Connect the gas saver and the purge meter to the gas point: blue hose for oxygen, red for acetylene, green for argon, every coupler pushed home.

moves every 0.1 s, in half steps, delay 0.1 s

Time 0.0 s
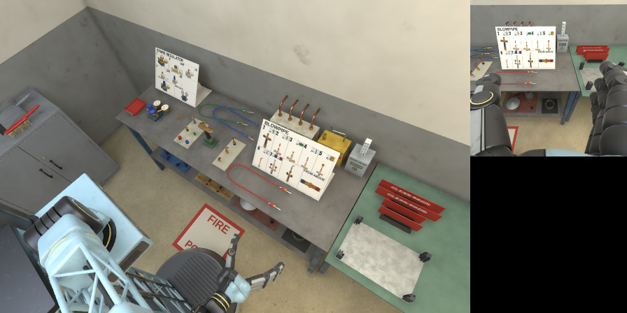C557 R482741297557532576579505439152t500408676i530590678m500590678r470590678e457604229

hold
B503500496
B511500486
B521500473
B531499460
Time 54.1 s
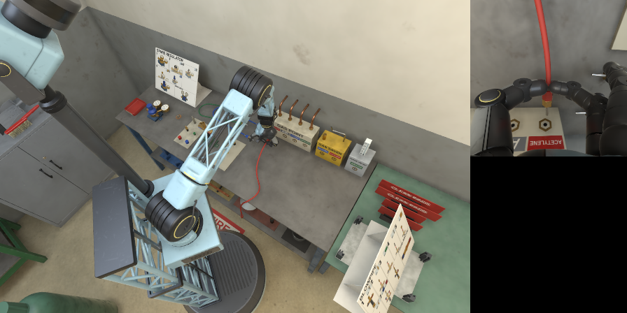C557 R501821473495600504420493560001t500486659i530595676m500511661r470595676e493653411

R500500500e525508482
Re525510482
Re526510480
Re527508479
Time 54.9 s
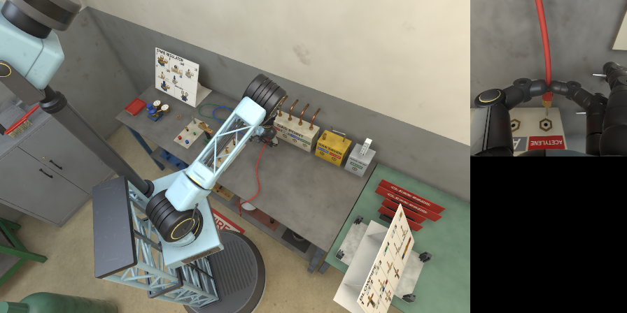C557 R500821473494600504420493560001t500486659i530595676m500511661r470595676e502657404

Re528516477
Re529518475
Re529520475
Re529522475
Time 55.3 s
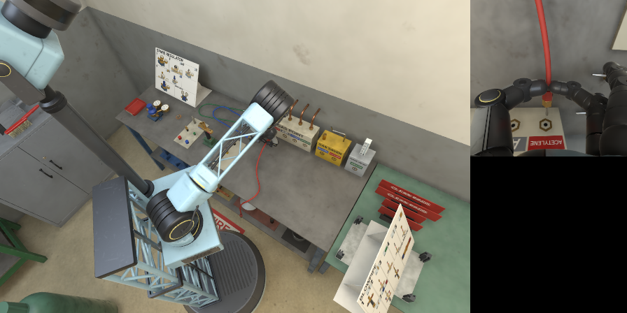C557 R500821473494600504420493560001t500486659i530595676m500511661r470595676e508660400

Re529522475
Re529526475
Re528524473
Re528528473
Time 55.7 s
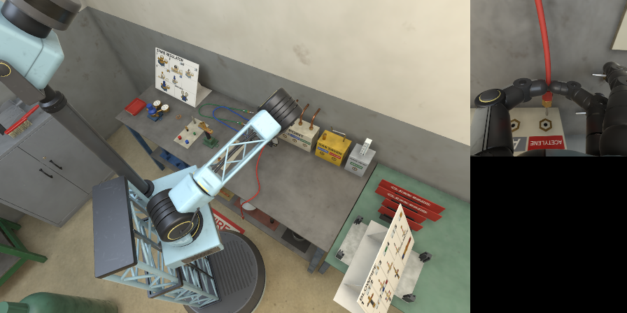C557 R500821473494600504420493560001t500486659i530595676m500511661r470595676e515667393

Re529530471
Re529532471
R501500498e527536474
Re526536472
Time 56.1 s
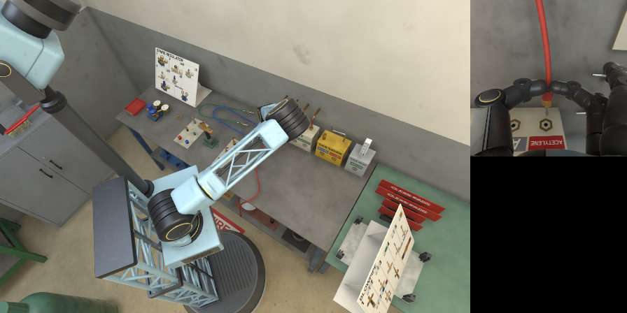C557 R500821473494600504420493560001t500486659i530595676m500511661r470595676e520672389

R500500500e525540473
Re525538470
Re524544472
Re523544469
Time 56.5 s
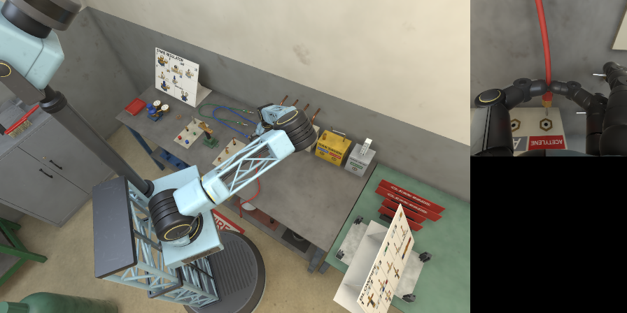C557 R501821473494600504420493560001t500486659i530595676m500511661r470595676e525679383

Re520546475
Re520546470
Re518552474
Re516552473
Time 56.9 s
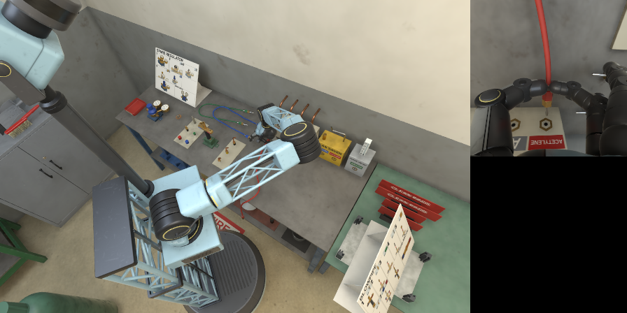C557 R500821473494600504420493560001t500486659i530595676m500511661r470595676e530689377

R500500500501500498500e515552472
Re514554473
Re509552477
Re508556475
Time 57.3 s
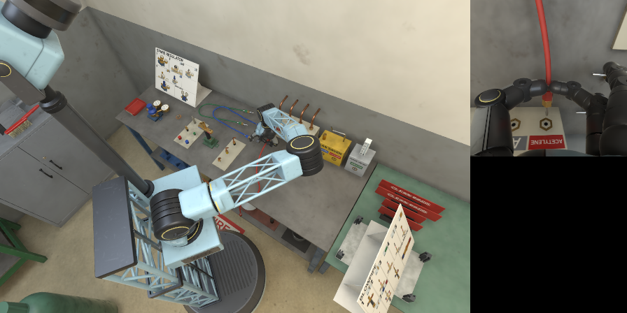C557 R500821473495600504420493560001t500486659i530595676m500511661r470595676e533701371

R500498500e506552478
R498484487e507506481
R492464474501500498500e510470476
R490440459505500496500
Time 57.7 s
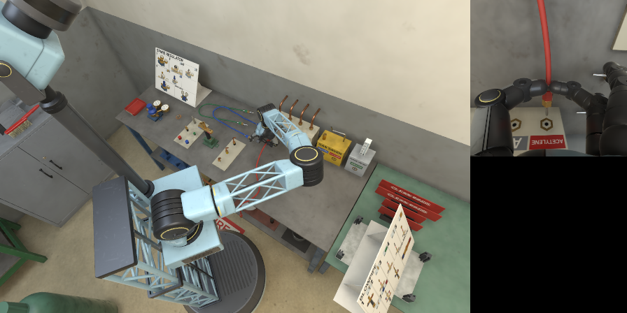C557 R500819471495600504420493560001t500486659i530595676m500511661r470595676e535706365

R488430442505502496500
R493426433505502496500e518440431
R494426429502504497500e514442429
R496428425502504497500e511444427
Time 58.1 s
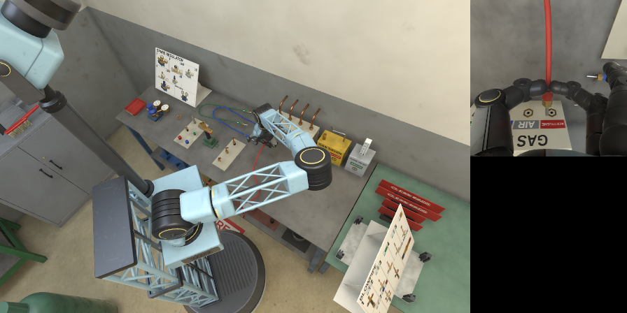C557 R498804459499600508420494560001t500486659i530595676m500511661r470595676e539693351

R500428423503504495500e508438421
R503432420501504494500e504438419
R506434420500504496500e499438420
R508434421500504496500e493440421
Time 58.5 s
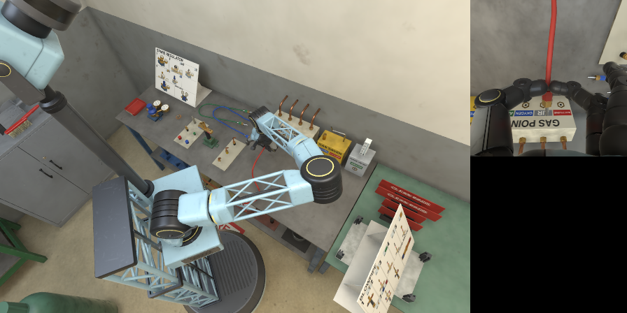C557 R498791445503599511422495562001t500486659i530595676m500511661r470595676e540683338

R511434420500504493500e490436415
R513434419500504493500e484440418
R515436420500506493500e479438415
R518436422498506492500e475436417
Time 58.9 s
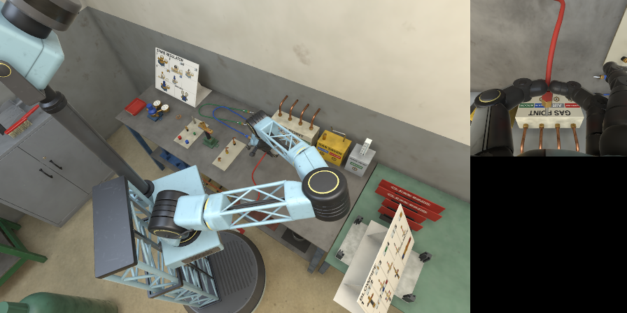C557 R501775426510599512424499565001t500486659i530595676m500511661r470595676e536666314

R521436422499506490500e469438416
R522434425499504490500e463438415
R525434424497504489500e457440416
R528434426497506489500e452440417
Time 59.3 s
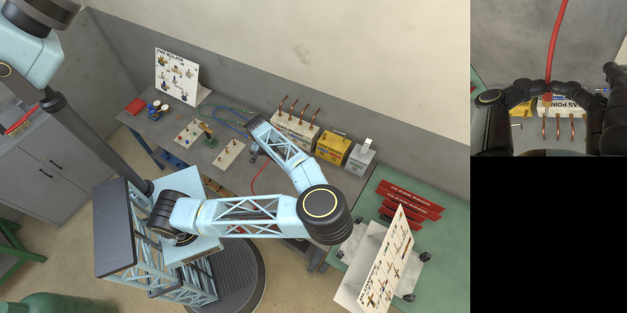C557 R504762411516598513426504568001t500486659i530595676m500511661r470595676e531657300

R530432430497506489500e448442420
R529430431496506488500e446446423
R531430432496504488500
R533430433496504488500
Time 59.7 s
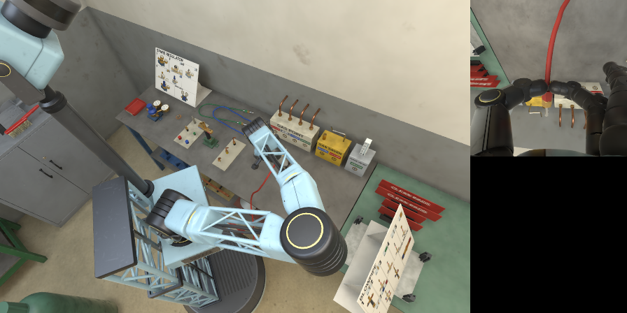C557 R511747395526596511430511570001t500486659i530595676m500511661r470595676e520645282

R535430434496506488500e434456430
R534430436496506488500e434464435
R536428440494504487500e435468438
R535424442495504485500e433472444
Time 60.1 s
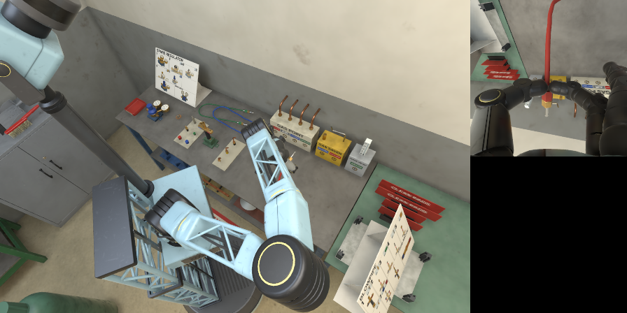C557 R518732381534594508434519572001t500486659i530595676m500511661r470595676e505636265

R534424443495504485500e434474447
R534424443495504485500e437476450
R535420446495504485500e440480457
R533418452495502485500e442484461
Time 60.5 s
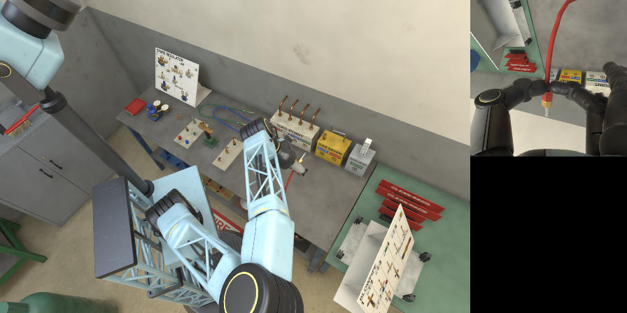C557 R526716368544590504438528573001t500486659i530595676m500511661r470595676e491631252

R529416455494502487500e445486467
R526412460494502487500e449486472
R525408466497502486500e453486477
R521406477497502486500e460482485
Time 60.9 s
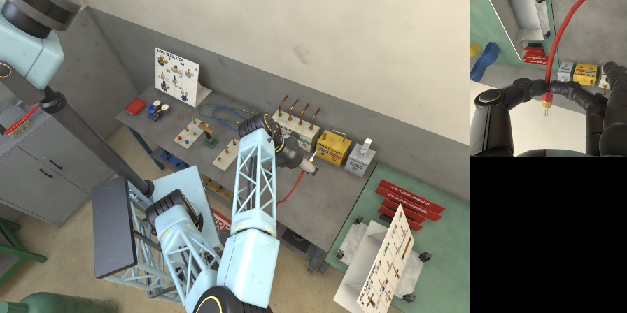C557 R532697358553585501442536573001t500486659i530595676m500511661r470595676e478629244

R515402486497502486500e465478496
R509400501498502487500e473472507
R503402514498502487500e493474519
R499406532500504488500e509470536
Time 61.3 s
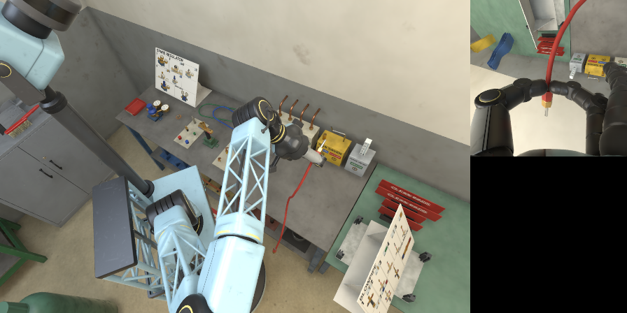C557 R536676354561580499446542573001t500486659i530595676m500511661r470595676e471625242

R493412550500506488500e507456551
R487422564500508488500e500438570
R483430576501508491500e494430580
R483440583502510492500e491428588
